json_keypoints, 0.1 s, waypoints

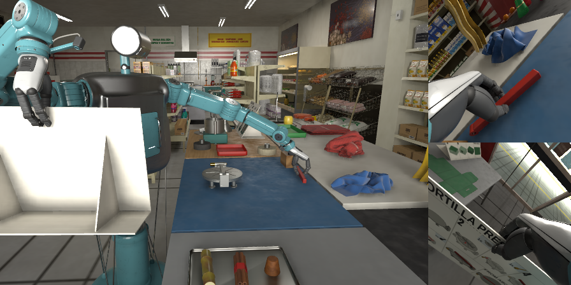R 459 -457 408, -18 21 -96, 65 -71 -28, 0, tips 15 40 124, 23 52 125, 7 52 125. L 550 642 18, 0 1 -100, -81 -59 0, 10, tips 16 -35 123, 23 -61 124, 6 -61 124. Base. Camera 1170 -686 504, -65 72 -23, 74 67 -1
{"right": {"points": [481.0, -482.0, 523.1, 452.3, -450.2, 410.5, 465.3, -464.3, 405.0], "thumb": [14.6, 40.4, 123.7], "index": [23.4, 51.7, 124.8], "middle": [6.7, 52.2, 124.8]}, "left": {"points": [549.6, 641.8, 138.1, 537.4, 633.6, 18.0, 561.9, 651.3, 18.1], "thumb": [15.6, -35.4, 122.7], "index": [23.2, -60.7, 124.3], "middle": [6.2, -60.6, 124.1]}, "base": [0.0, 0.0, 0.000]}

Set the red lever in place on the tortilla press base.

{"right": {"points": [480.5, -482.1, 523.5, 451.8, -450.0, 411.0, 465.0, -464.4, 405.4], "thumb": [22.7, 76.4, 103.1], "index": [18.8, 33.3, 115.1], "middle": [4.3, 32.8, 112.2]}, "left": {"points": [549.5, 643.3, 158.7, 541.2, 637.4, 38.7, 557.4, 649.1, 38.7], "thumb": [19.5, -68.0, 106.9], "index": [20.5, -41.6, 117.3], "middle": [5.0, -43.6, 116.1]}, "base": [-0.2, 0.6, 0.001]}
